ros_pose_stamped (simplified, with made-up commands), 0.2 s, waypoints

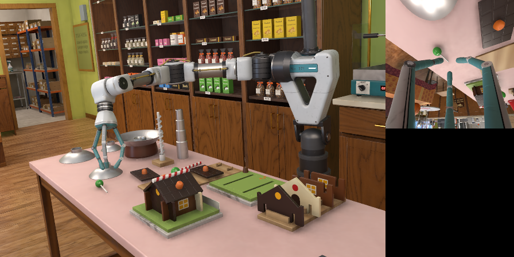R 718 -480 80, 30 29 -91, -25 94 22, 39, tips 0 -26 200, 22 13 200, -23 13 200. Base. Camera 1569 654 502, -75 -63 -22, -63 77 -8
pose: {position: {x: 0.7180, y: -0.4796, z: 0.0796}, orientation: {x: -0.105, y: 0.971, z: 0.130, w: 0.169}}
gripper: {position: 0.0388}
thumb: {thumb_x: 0.0000, thumb_y: -0.0257, thumb_z: 0.1995}
index: {index_x: 0.0223, index_y: 0.0129, index_z: 0.1997}
middle: {middle_x: -0.0226, middle_y: 0.0129, middle_z: 0.1995}
base: {forward: 0.0000, left: 0.0000, turn_left: 0.000}

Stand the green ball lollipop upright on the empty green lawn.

pose: {position: {x: 0.7308, y: -0.5212, z: 0.0557}, orientation: {x: -0.111, y: 0.968, z: 0.135, w: 0.180}}
thumb: {thumb_x: 0.0000, thumb_y: -0.0255, thumb_z: 0.1996}
index: {index_x: 0.0229, index_y: 0.0129, index_z: 0.1996}
middle: {middle_x: -0.0229, middle_y: 0.0130, middle_z: 0.1996}
